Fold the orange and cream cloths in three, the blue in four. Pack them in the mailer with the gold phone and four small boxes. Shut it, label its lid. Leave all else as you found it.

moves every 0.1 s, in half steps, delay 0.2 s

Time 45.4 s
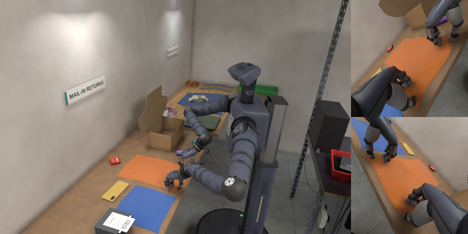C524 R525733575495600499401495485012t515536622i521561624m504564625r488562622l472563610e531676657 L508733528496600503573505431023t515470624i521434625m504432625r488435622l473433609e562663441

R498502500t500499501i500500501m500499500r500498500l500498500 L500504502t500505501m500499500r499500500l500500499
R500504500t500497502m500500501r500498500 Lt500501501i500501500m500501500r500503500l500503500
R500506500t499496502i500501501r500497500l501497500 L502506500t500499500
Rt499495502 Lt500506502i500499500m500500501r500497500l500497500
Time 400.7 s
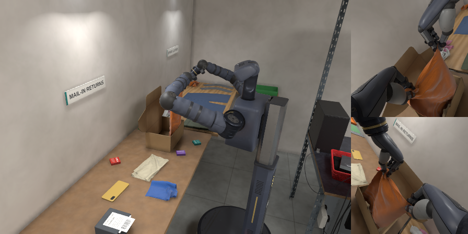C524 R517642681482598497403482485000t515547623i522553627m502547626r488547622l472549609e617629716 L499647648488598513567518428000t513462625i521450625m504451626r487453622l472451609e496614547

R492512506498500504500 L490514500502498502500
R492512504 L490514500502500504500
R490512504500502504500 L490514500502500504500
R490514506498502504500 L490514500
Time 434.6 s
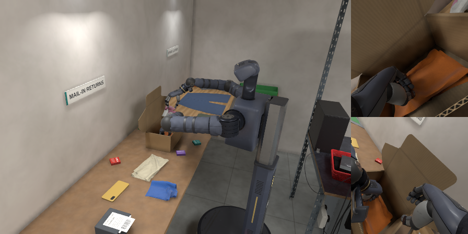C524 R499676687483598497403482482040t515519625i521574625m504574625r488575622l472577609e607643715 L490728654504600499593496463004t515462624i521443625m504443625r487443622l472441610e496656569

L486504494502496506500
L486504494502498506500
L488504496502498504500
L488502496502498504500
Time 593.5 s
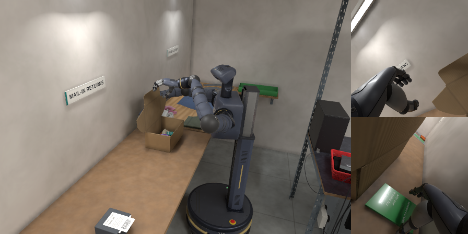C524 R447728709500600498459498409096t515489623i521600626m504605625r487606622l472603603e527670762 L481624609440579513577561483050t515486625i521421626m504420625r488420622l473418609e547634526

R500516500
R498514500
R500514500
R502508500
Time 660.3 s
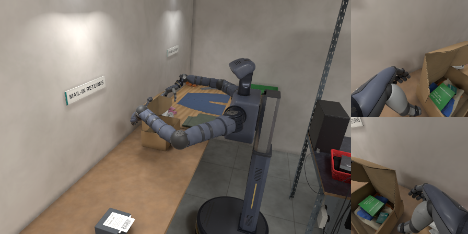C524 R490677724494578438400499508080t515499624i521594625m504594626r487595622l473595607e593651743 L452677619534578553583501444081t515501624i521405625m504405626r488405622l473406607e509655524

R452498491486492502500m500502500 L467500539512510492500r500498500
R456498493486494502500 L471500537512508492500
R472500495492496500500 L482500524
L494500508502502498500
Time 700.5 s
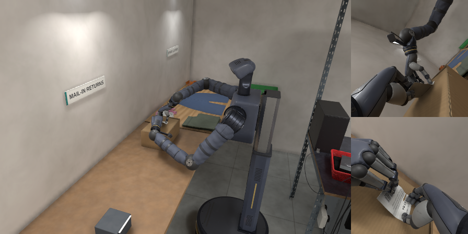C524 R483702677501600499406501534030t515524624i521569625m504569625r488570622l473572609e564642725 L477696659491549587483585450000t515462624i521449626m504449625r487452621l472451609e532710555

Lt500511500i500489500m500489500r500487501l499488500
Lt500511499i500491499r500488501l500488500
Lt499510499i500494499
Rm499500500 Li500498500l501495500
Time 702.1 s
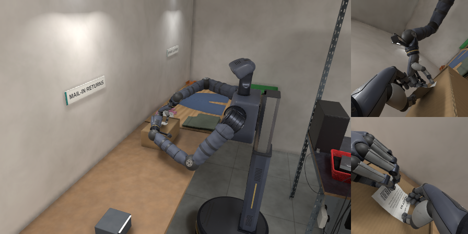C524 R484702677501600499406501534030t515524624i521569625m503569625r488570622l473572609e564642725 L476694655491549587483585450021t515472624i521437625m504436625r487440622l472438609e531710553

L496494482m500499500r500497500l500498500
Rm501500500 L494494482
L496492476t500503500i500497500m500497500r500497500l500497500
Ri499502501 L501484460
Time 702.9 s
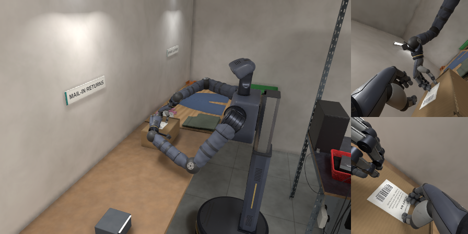C524 R484702677501600499406501533030t515524624i521569625m504569625r488570622l473572609e564642725 L475690643491549587483585450030t515475625i521431626m504431625r487430622l472429609e532709545

L505478448
L501488470
Ri500502500
Ri501502500
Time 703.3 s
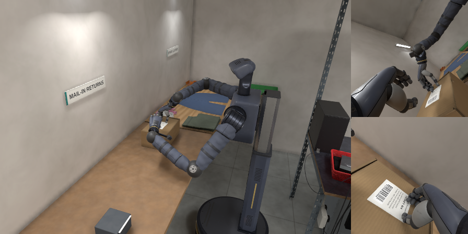C524 R484702677501600499406501533030t515524624i520569626m504569625r488570622l473572609e564642725 L476684630491549587483585450039t515480625i521427626m504426625r487426622l472423609e534707534

hold
hold
hold
L498502502
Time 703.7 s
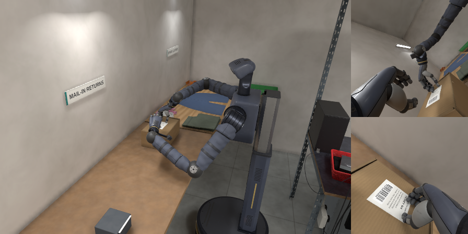C524 R484702677501600499406501534030t515524624i521569625m504569625r488570622l473572609e564642725 L476684629491549587483585450040t515480625i521426626m504425625r487426622l472423609e534707534

hold
hold
R500506498
R498506494502502500500
R498506490
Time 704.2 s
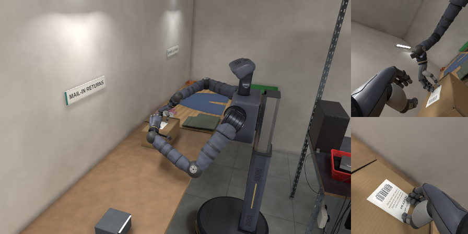C524 R484702677501600499406501534030t515524624i521569625m504569625r488570622l473572609e564642725 L476684629491549587483585450040t515480625i521426626m504425625r487426622l472423609e534707534

R498506488500500502500i500502501
R496506488
R496506490
R498506494500500500500
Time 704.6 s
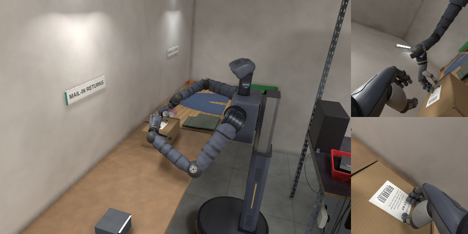C524 R483702675499600500406499534030t515524624i521569625m504569625r488570622l473572609e563643724 L476684629491549587483585450040t515480625i521426626m504425625r487426622l472423609e534707534

R500506496
hold
hold
R498506494
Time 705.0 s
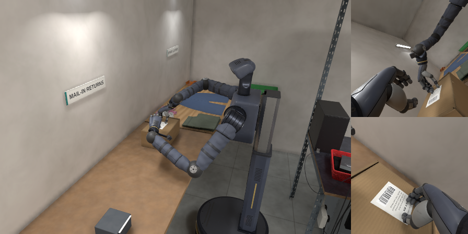C524 R483702674498600500406499534030t515524624i521569626m504569625r488570622l473572609e563643724 L476684629491549587483585450040t515480625i521426626m504425625r487426622l472423609e534707534

R498506488500500500500i501501500
R496506486
R496506486502498502500
R496506488
R498506488
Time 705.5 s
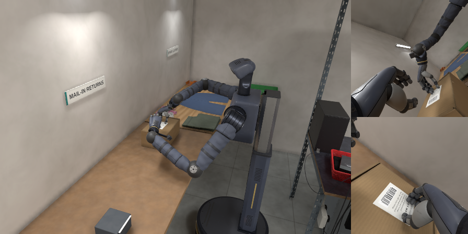C524 R482702672498600500406498534030t515524624i521569625m504569625r488570622l473572609e561643722 L476684629491549587483585450040t515480625i521426626m504425625r487426622l472423609e534707534

R496506484500500500500
R494506482
R494506480
R494506480
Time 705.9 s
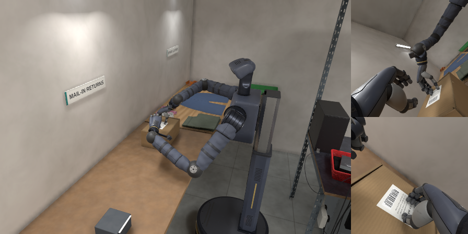C524 R481702669496600501406496534030t515524624i521570625m504569625r488570622l473572609e559643720 L476684630491549587483585450040t515480625i521426626m504425625r487426622l472423609e534707534

R494506480
R494506482
R494506482e488496484
R494506480
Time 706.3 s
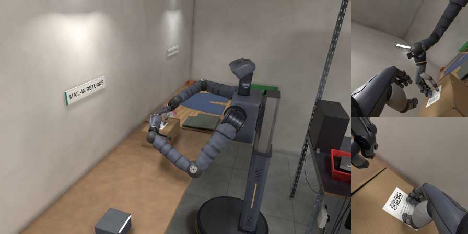C524 R480702666496600501406496534030t515524624i521570625m504569625r488570622l473572609e558644718 L476684629491549587483585450040t515480625i521426626m504425625r487426622l472423609e534707534

R494506480
R494506480t501500501i500500501
R496506482
R496506482
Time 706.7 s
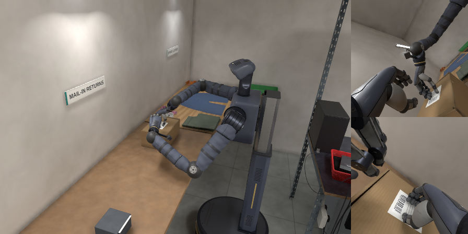C524 R479702662496600501406496534030t515524624i521570625m504569625r488570622l473572609e555643715 L476684629491549587483585450040t515480625i521426626m504425625r487426622l472423609e533708534

R494506480
R494508480i500501499
Ri500501499
hold
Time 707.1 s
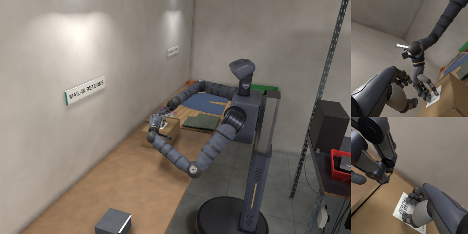C524 R477702658496600501406496534029t515525625i521569626m504569625r488570622l473572609e553643712 L476684629491549587483585450040t515480625i521426626m504425625r487426622l472423609e533708534

Rt503499500
R498506498t504499500
R500506496t504498500i500499500 L500500496t500503500i500497500m500498500r500497500l500497500
R504506494 L500496480498494498500
R508506490498500498500t504498500 L497490462496486498500t500503500i500497500m500497500r500497500
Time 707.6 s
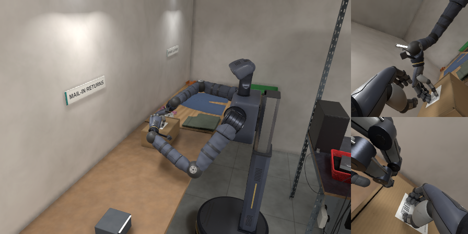C524 R477702657497600501406497534030t513525624i521570625m504569625r488570622l473572609e552644711 L476684629491549587483585450040t515480625i521426626m504425625r487425622l472423609e533708534

R510506486498500496500 L497488452496484496500t500503500i500497500m500497500r500497500l500497500
R512504486498500494500t501499500 L499486452496484496500t500503500i500497500m500497500r500497500l500497500
R514504494t498501500 L501488454496484496500t500505500i500495500m500496500r500495500l500496500e525482451
R516506500498500496500 L503490456496484498500i500497500r500497500
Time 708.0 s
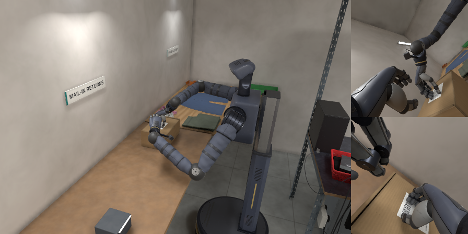C524 R478702656498600500406498534031t517523624i521570625m504569625r488570622l473572609e552644711 L476682623485551585488584447046t515484625i521423626m504422625r487422622l472420609e536707527

R516506506i500496500 L505488458496484498500t501505500i500495500m500495500r500495500l501497500
R516506508500500496500i500497500 L507488460496482496500l500497500
R514506516i500497500 L507490466496484496500t500505500i500495500m500495500r500495500l501498500
R512506522 L511494472498486496500l500496500
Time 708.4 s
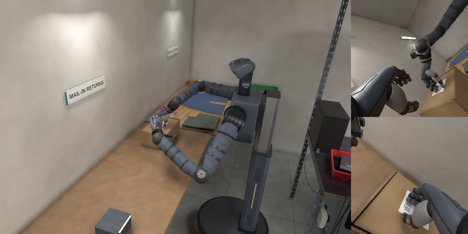C524 R481702656499600500406500534030t516524624i521570625m504569625r488570622l473572609e553643712 L476679611475554580498582443057t515489625i521417626m504417625r487417622l472415609e543702514

R511506528 L513494474498484496500t500506500i500495500m500495500r500495500l500494499
R511504528 L516494476498484496500t500504500l500496499
R511504528i500501500 L516494476498484498500t500506500i500494500m500495500r500494500l500495498
R509504528i500502500 L515494474498486498500m500496500
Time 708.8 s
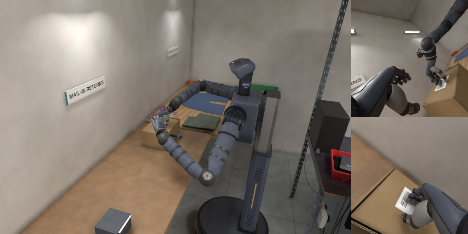C524 R483702659500600500406500534028t516524624i521567625m504569625r488570622l473572609e555643715 L478678605468557576506581442066t515493625i521413626m504413625r487412622l472410609e548700507

R509504528 L513494474498486496500t500505500i500495500m501495500r500495500l500495498e525460453
R511504528i499503501m499501500 L514494476498484496500t500504500i500496500m501495500r500496500e523452452
R511504528i499503501 L516494476498484496500t500505500i500495500m500495500r500495500l500496498
R511504530e518496518 L516496476498484496500t500504500i500496500m500495500r500495500
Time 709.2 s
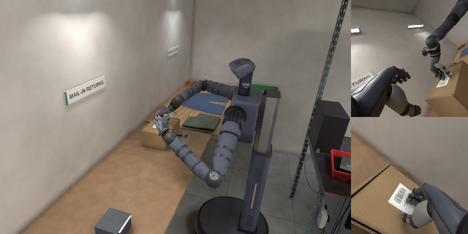C524 R485702665500600500406501534029t515524624i521567625m504569625r488570622l473572609e560643721 L481677599460559570516580442079t515500625i521406626m504407625r487406622l472404607e555690495

R509506530i500503501 L513496474496484496500t500505500i500495500m500495500r500495500l500496498
R509506528 L514494476496486496500t500504500i500496500m500495500r500496500e523444466
R511506528 L516494478498486496500t500505499i500496499m500495500r500495500l500497498
R511506530 L514494478500486496500t500504499i500497499m500495500r500495500l500497498
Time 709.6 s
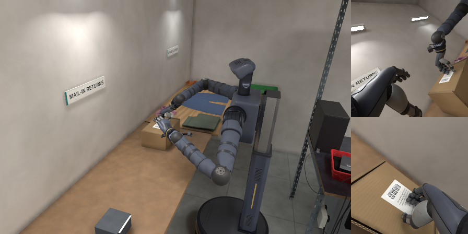C524 R487702671500600499406500534030t515524624i521568626m504570625r488570622l473572609e563643724 L484675593454561564525578443092t515506625i521400626m504400625r487400622l472400605e561677486

R511506530 L514494476498486496500t500504499i500496499m500496500r500495499l500496498
R509506528i499502500 L512494476498484496500m500497500
R506506518 L506496486498490498500
L502500496
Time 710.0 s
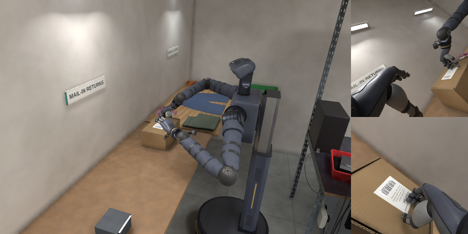C524 R489702676500600500406500534030t515524624i521569626m503570625r488570622l473572609e567643728 L487674587449563558533577445096t515511623i521397625m504395625r487394622l472396602e570685488

R500506504
hold
Ri500502500
hold
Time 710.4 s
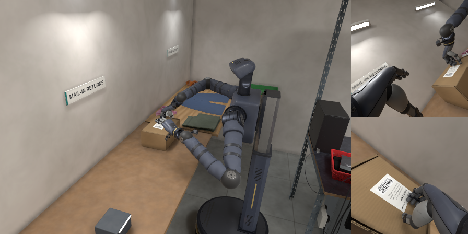C524 R489702677500600500406500534030t515524624i521569625m503570625r488570622l473572609e568643728 L488674586448564556535576446096t515512623i521394624m504394625r487393621l472395602e571686488

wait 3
Ri501501500
hold
hold
Ri500501501
hold
hold
L498500500
hold
hold
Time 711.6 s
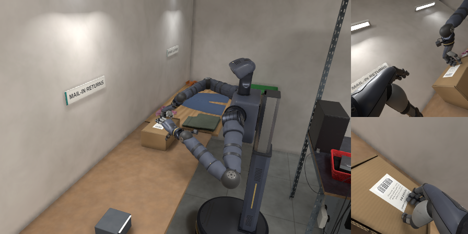C524 R490702678500600500406500534030t515524624i521569625m503570625r488570622l473572609e568643728 L488674586448564556535576446096t515512623i521394624m504394625r487393621l472395602e570686488

hold
hold
hold
hold
hold
Ri499501500
hold
hold
hold
Ri500501501
hold
hold
hold
hold
hold
hold
hold
Ri501501500
hold
hold
Ri500501500
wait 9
Ri499501500
hold
hold
hold
Ri500501500
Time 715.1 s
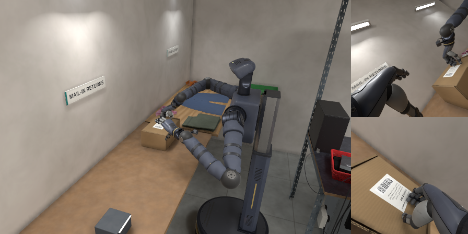C524 R490702678500600500406500534030t515524624i522569626m503570625r488570622l473572609e568643728 L488674586448564556535576446096t515512623i521394624m504394625r487393621l472395602e570685488

hold
hold
hold
hold
hold
hold
hold
hold
Ri501500501
hold
hold
hold
hold
Ri500501500
Ri499501500
hold
hold
hold
hold
hold
hold
hold
Ri500501500
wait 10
Ri501500501
hold
hold
Ri500501500
hold
hold
hold
hold
hold
Ri499501500
hold
hold
hold
hold
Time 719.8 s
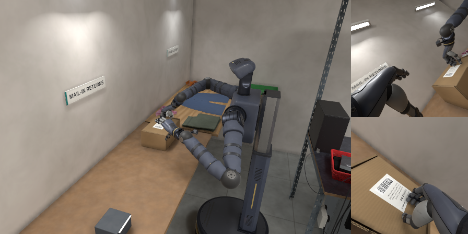C524 R489702678500600500406500534030t515524624i521569625m503570625r488570622l473572609e568643728 L488674586448564556535576446096t515512623i521394624m504394625r487393621l472395602e570685488

Ri500501500
hold
hold
hold
hold
hold
hold
hold
hold
hold
Ri501500501
hold
hold
hold
Ri500501500
hold
hold
Ri499501500
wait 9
Ri500501500
hold
hold
hold
hold
hold
hold
hold
Ri501500501
hold
hold
Ri500501500
hold
hold
hold
hold
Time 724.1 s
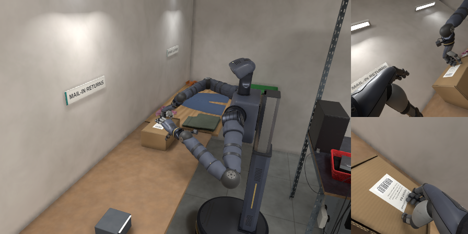C524 R489702677500600500406500534030t515524624i521569625m503570625r488570622l473572609e568643728 L488674586448564556535576446096t515512623i521394624m504394625r487393621l472395602e570685488

hold
Ri499501500
hold
hold
hold
hold
hold
hold
hold
hold
Ri500501501
hold
hold
Ri501501500
hold
hold
hold
hold
hold
hold
hold
Ri499501500
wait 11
Ri500500501
hold
hold
Ri501501500
hold
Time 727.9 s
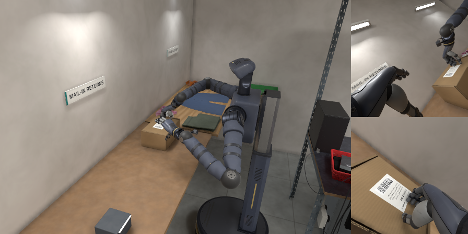C524 R489702677500600500406500534030t515524624i521569626m503570625r488570622l473572609e568643728 L488674586448564556535576446096t515512623i521394624m504394625r487393621l472395602e570685488

hold
Ri500501500
R502504500t500498500i500504500m501502500r500503500l500502500
R502492502500500500500
R504478502500500502500t500497500i500505500m500503500r500503500l500503500
R504466502502498504500t500496500i500504500m500503500r500503500l500504500
R506464504502498504500m500503500
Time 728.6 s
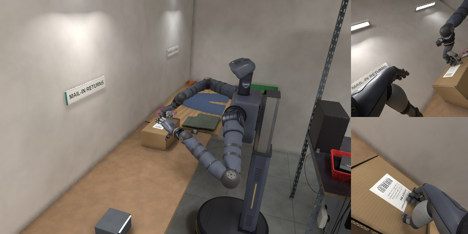C524 R490702678500600500406500534033t515523624i521572625m504571625r488572622l473573609e568643729 L488674586448564556535576446096t515512623i521394624m504394625r487393621l472395602e570685488

R520464518502498508500t500494500i500504500m500506500r500506500l500506500e530478521
R537464533504496514500t500497500i499502500m500503500r500503500l500503500
R547462541504494516500t500492500i499507500m500508500r500508500l500507500
R547460543504494516500t500497500i500502500m500502500r500502500l500502500
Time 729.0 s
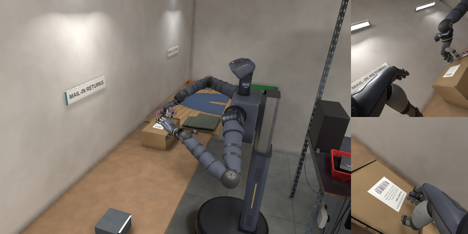C524 R493693680495600502405494532044t515518624i522577625m504576625r488577622l473579609e575638733 L488674585448564556535576446096t515512623i521394624m504394625r487393621l472395602e570686488

R545462541504494516500t500491500i500509500m500509500r500509500l500506500
R545464539506494516500t500498500i500502500m500502500r500502500l500502500
R547474541504494516500t500491500i500509500m500509500r500509500l500507500
R549484545502494514500t500497500i500502500m500502500r500502500l500503500
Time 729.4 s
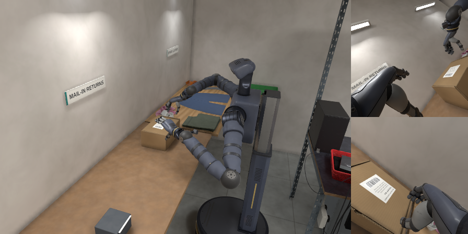C524 R501686689484599504406483528053t515513624i521581626m504581625r488582622l473583609e587638740 L488674586448564556535576446096t515512623i521394624m504394625r487393621l472395602e570686488

R549492547502496512500t500491500i500509500m500509500r500509500l500506499e588510522
R549492545504496514500t500497500i500503500m500503500r500503500l500502499e590510516
R547492543504494514500t500491500i500508500m500509500r500509500l500508497e594512510
R549492543502496514500t500496500i500503500m500503500r500503500l500505498
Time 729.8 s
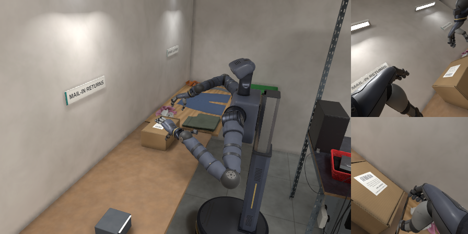C524 R512681699471596507407470523070t515504625i521590626m504590625r488590622l473591609e611640747 L488674586448564556535576446096t515512623i521394624m504394625r487393621l472395602e570685488

R549490545502496514500t500491500i500508500m500508500r500508500l500507497
R549492545502496514500t500496500i500504500m500504500r500504499
R547492545502496514500t500493499i500504500m500508500r500508499l499506497
R547492545502494514500i500504500m500505500r500504500l499504498
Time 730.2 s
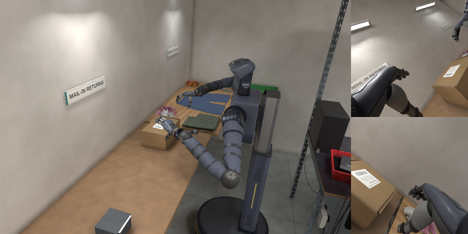C524 R521679708462592508410461520083t515498625i521596626m504595625r488596622l473597606e627643747 L488674586448564556535576446096t515512623i521394624m504394625r487393621l472395602e570686488

R547492545504494514500t500493499i500507499m500507500r500506500l499505497
R547492543504496514500r500504500
R531494527
R510498510l501500500
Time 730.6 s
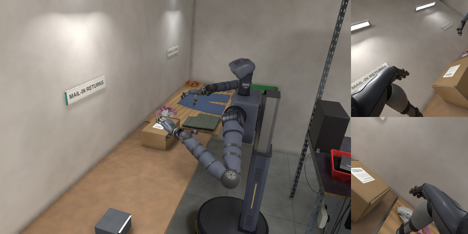C524 R531678717452587508414451515096t515491624i521603625m504603625r487604622l472602603e650646742 L488674586448564556535576446096t515512623i521394624m504394625r487393621l472395602e570686488

Rr500501500
R496502500500500500500
R500500500l499500500
Rl499501500
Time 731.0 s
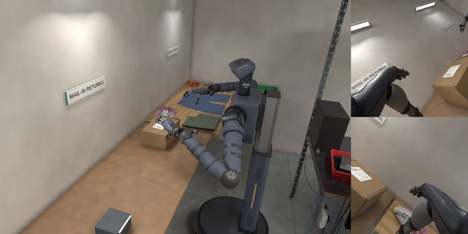C524 R535677721449585509416448514096t515488623i521604625m504606625r487606621l472604602e657647739 L488674586448564556535576446096t515512623i521394624m504394625r487393621l472395602e570686488

hold
hold
hold
hold
